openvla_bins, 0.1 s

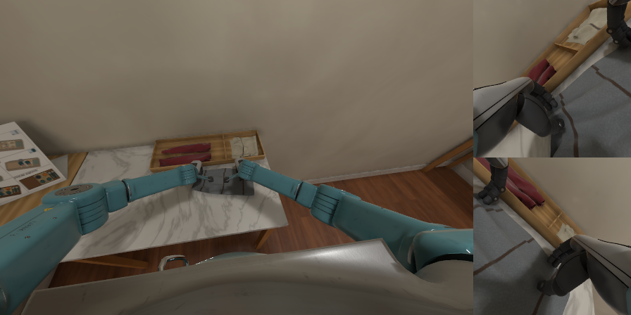R 15 81 794, 0 59 81, -13 -80 59, 40, tips 15 17 124, 21 71 125, 4 73 125. L -182 93 786, 0 59 80, 13 80 -59, 28, tips 15 -25 123, 21 -66 124, 4 -70 124. Base. Camera 1534, 0 -61 -79

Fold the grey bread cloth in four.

128 128 128 128 128 128 63 128 128 128 128 128 128 128 128 128 128 128 128 128 128 128 34 128 130 129 128 128 128 128 129 128 128 128 128
